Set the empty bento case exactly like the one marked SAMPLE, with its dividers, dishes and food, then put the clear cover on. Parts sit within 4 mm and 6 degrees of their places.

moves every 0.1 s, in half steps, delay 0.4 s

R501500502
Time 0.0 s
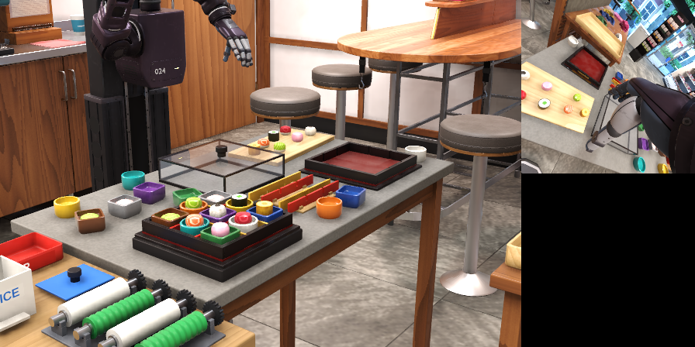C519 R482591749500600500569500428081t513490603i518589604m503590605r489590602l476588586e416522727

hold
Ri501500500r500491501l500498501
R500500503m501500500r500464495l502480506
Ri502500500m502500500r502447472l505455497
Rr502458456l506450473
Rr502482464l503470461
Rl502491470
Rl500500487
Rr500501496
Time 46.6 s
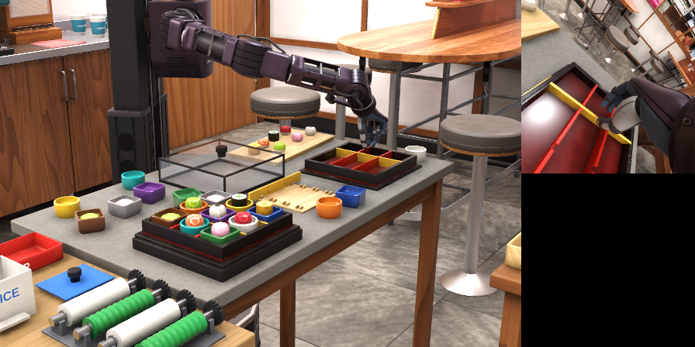C519 R571640708500600500563500578017t513525604i520554605m505554605r492534555l481534549e494579688

R500486503e501488502
R498470501e500472500
R497454503e499458498
R497442503e497450497
R497446503e499452498
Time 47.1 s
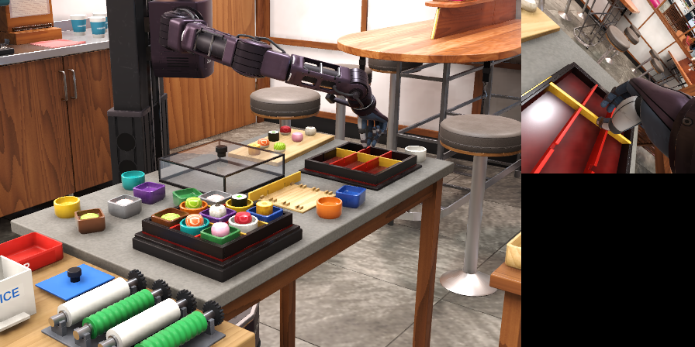C519 R571639708500600500563500578017t513525604i520554605m505554605r492534555l482533550e494579688

R498448501e500452500
R500452503e501454502
R500452503e500454500
R498458504e500460500
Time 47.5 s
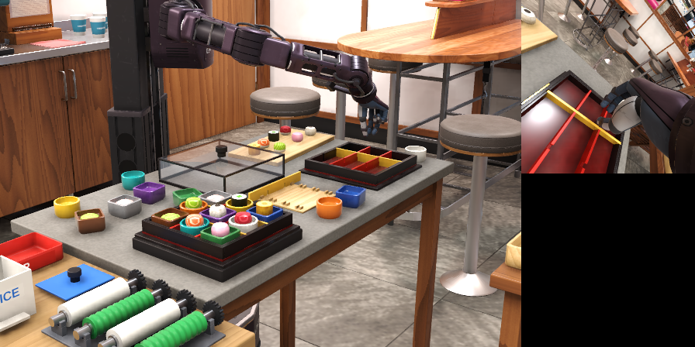C519 R571630708500600500563500578017t513525604i520554605m505554605r492534555l482533550e494571688

R497466503e500464500
R497478503e501472502
R498490501
hold
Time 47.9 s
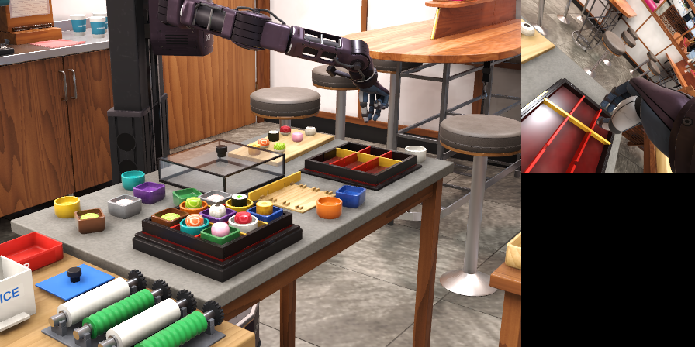C519 R571621708500600500563500578017t513525604i520554605m505554605r492534555l482533550e494562688

hold
hold
R496498501500502500500i499499500
R486500493500508500500t500502500i499498500m500499500
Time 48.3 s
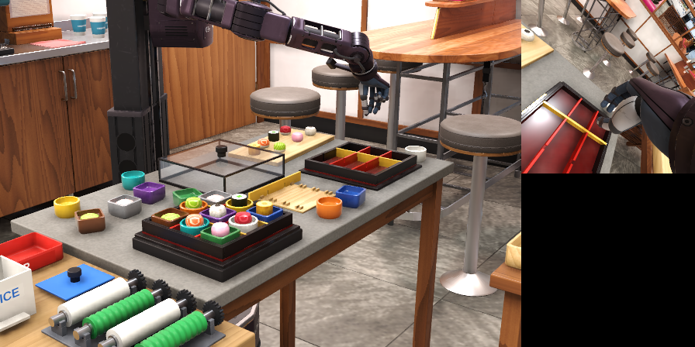C519 R571617708500600500563500578017t513525604i520554605m505554605r492534555l482533550e494556688

R474504483500518500500t501508498i499495499m500497499r500500499l500500499
R452508463499534498500t500502500i500498500m500499500r500500501l500499500
R430512447499548498500t499498501i500502500m500501501r500500501l500500501
R410516433500562500500l500500501
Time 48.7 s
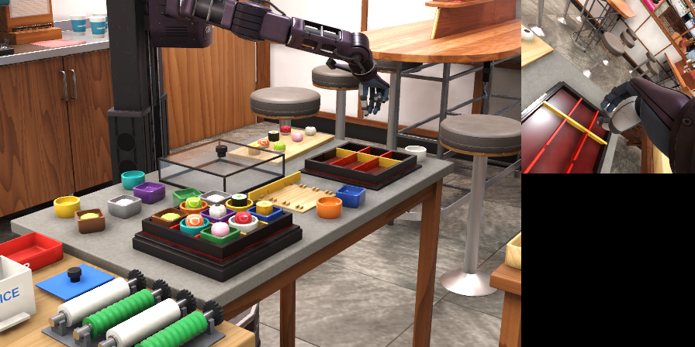C519 R570617708500600500564500577016t513525604i520554605m505554605r492534555l482533550e494556688

R399518426500570500500
R395520425500574500500
R396520426503572500500t500499500
R396522423503574500500
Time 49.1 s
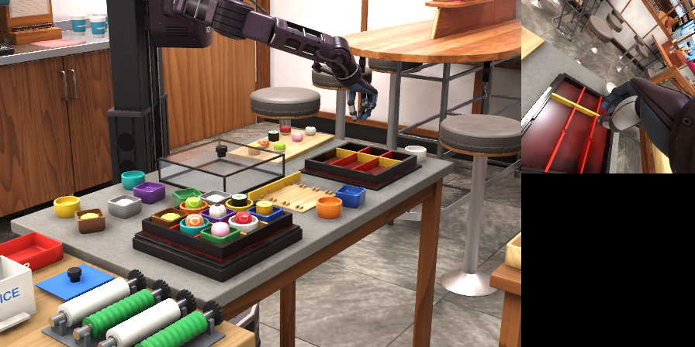C519 R560620699500600499581500559013t513527604i520553605m505553605r492534556l482533550e483554679

R396522420500574500500
R396522420500576500500
R396522420500576500500
R402528424500572500500
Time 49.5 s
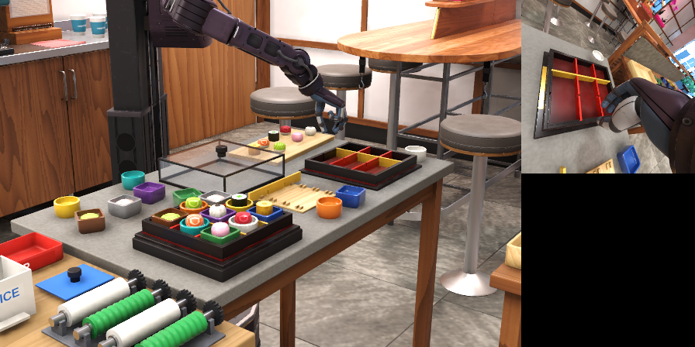C519 R540624684500600500599500514016t512525605i519554605m505554605r492534556l482533550e462549670

R410536430500566500500
R433550447498550501500
R458560467498530501500
R484554488500514500500
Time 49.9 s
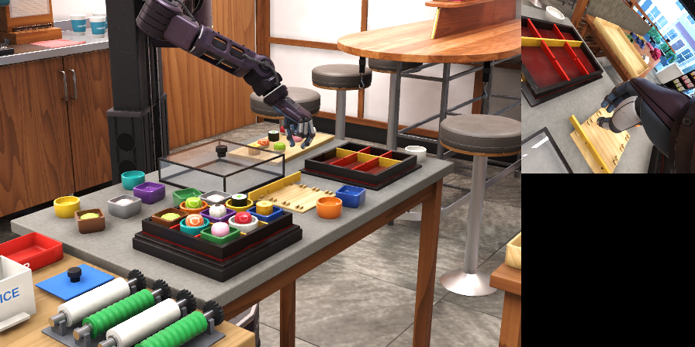C519 R519629668500600500593500464016t512525605i519554605m505554605r492534556l482533550e441551667

R496538498
R500520503
hold
hold
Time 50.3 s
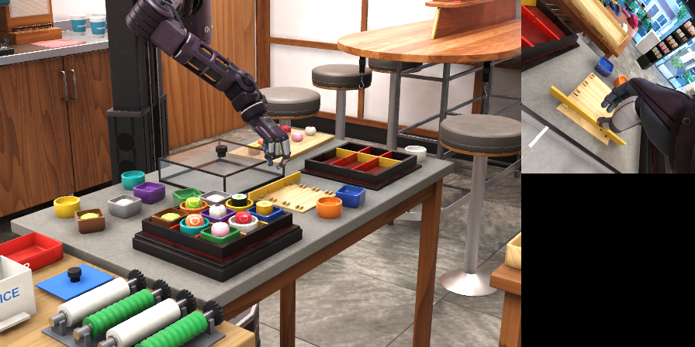C519 R507639658500600500579500438016t512525605i519554605m505554605r492534556l482533550e436552667

hold
hold
hold
R504498502
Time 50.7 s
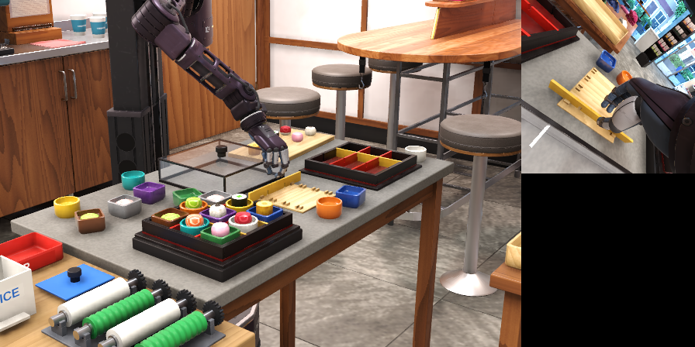C519 R507642658500600500578500437016t512525605i519554605m505554605r492534556l482533550e439553667

hold
R503498500
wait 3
R500514503e516500500
R501528502
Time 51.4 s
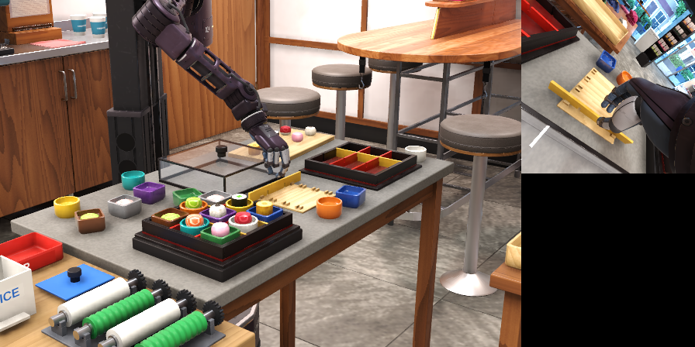C519 R508642658500600500578500437016t512525605i519554605m505554605r492534556l482533550e439553667

R501536502
R501534502498498501500
R498520501
hold
hold
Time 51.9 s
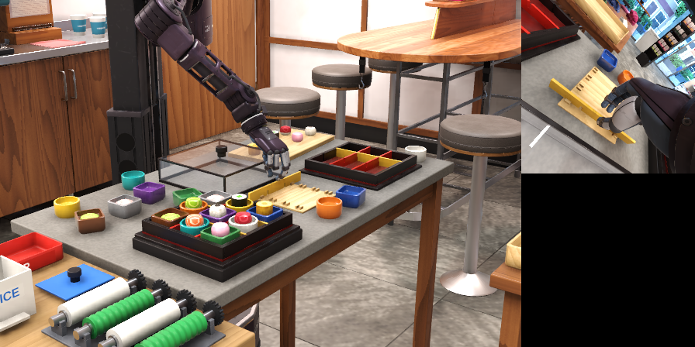C519 R508645658500600500578500437016t512525605i519554605m505554605r492534556l482533550e442553667

hold
hold
Rt500505500i500496500m500495500
hold
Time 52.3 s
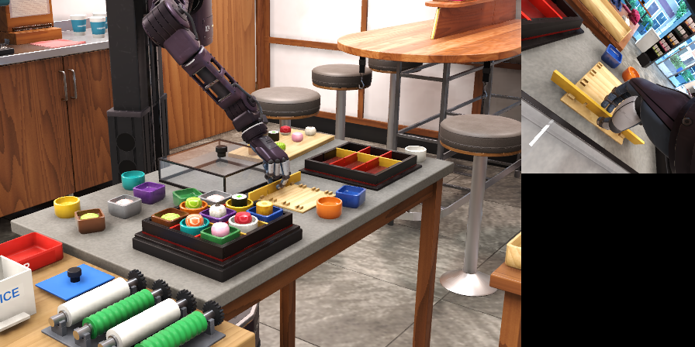C519 R508649658500600500578500438016t512525605i519554605m505554605r492534556l482533550e445555668

Rt500505500i500495500m500494500
Rt500505500i500495500m500494500
Rt500505500i500495500m500494500
Rt500502500i500495500m500499499
Rt500500499i500495500
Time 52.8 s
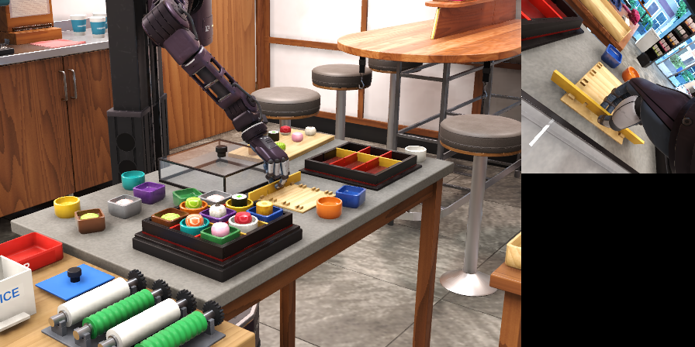C519 R508649658500600500578500438008t512529605i520551605m505549606r492534556l482533550e445555668

Rt501509497i499497499m500495498r500500499l500500499
Rt502516494i499495497m500491497r500500497l501500498
Rt502521492i498492496m499490496
R500496503t502519492i498492496m499490495r500500497l501500498
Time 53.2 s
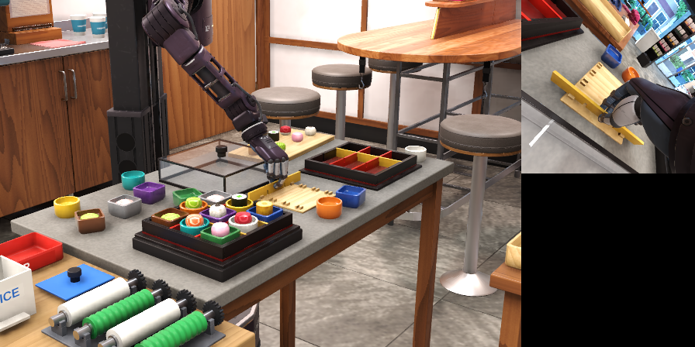C519 R508649658500600500578500438003t512531605i520546606m505546606r492534556l482533550e445555668

R500484503l501500498
R503468503500498500500r500500498l500500498
R513446512500488500500t502518493r500500498l500500498
R534434526500472500500
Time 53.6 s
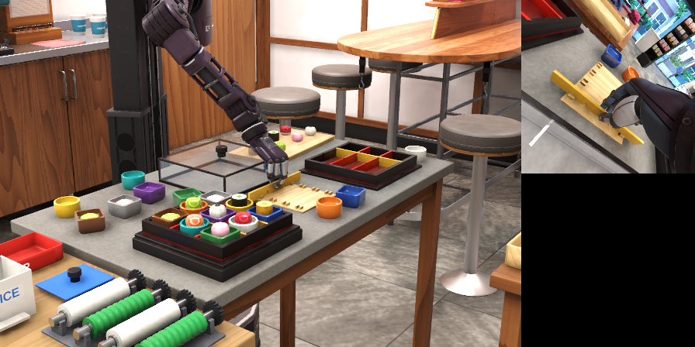C519 R508649658500600500578500438000t512533604i520546605m505545606r492534553l483533549e445555668

R565446547498446501500r500500498l500500498
R588470564497426503500
R597490569498418504500
R594498569500420503500r500501498l500501499
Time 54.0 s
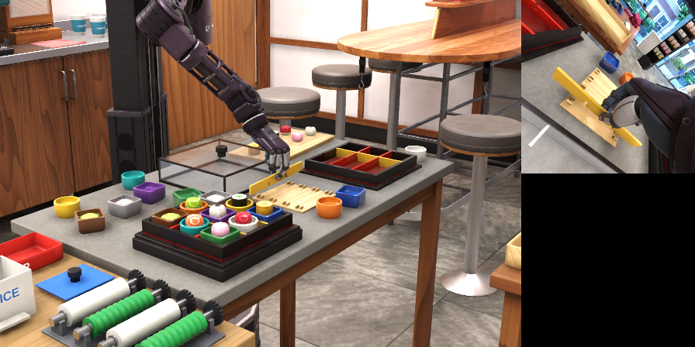C519 R509642659500600500581500442000t513533604i519546605m506545606r492534551l482533546e441553667

R582498558498428501500
R570496547498440501500e584488517
R560496541498448501500e563510517
R556498544498450501500e547534517
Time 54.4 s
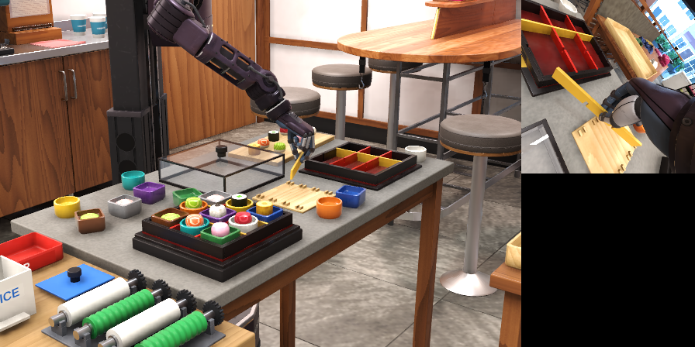C519 R525637671498600498599502486000t513533604i519546605m506545606r492534549l482533544e448552667

R568500554500436503500e558558527
R585502564500424503500e585564546
R586504568503424503500
R574506558501436502500
